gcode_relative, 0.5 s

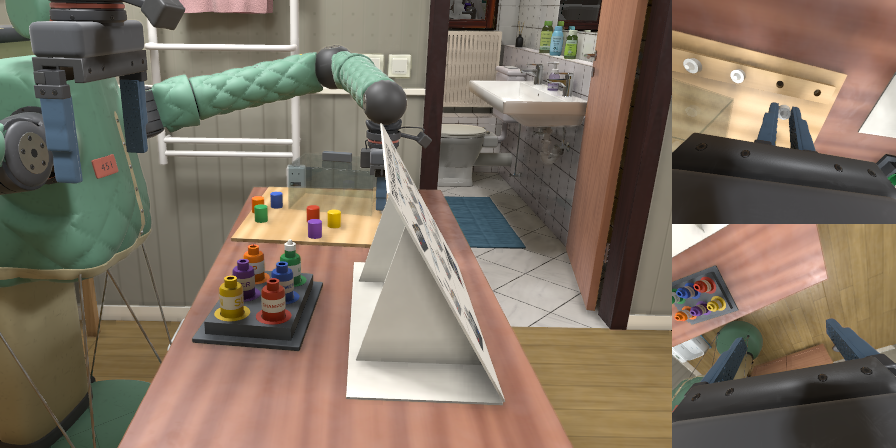R 557 -684 318, 0 0 -100, 0 -100 0, 110. L 747 9 68, 0 0 -100, 9 -100 0, 16. Camera 882 -1206 453, -18 93 -34, 98 19 1

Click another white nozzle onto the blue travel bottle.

T1 G91 G1 X-0.5 Y-0.3 Z0.1
T2 G91 G1 X-88.3 Y-73.7 Z25.5 A0.0 B0.0 C0.0 S0.5
